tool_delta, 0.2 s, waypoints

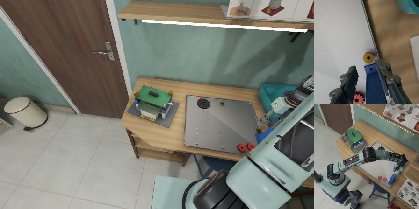R 612 634 390, -1 100 0, 98 1 -20, 38. Base. Camera 737, 0 77 64, 100 0 0

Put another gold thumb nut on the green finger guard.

R500504506499501497500 B500500500
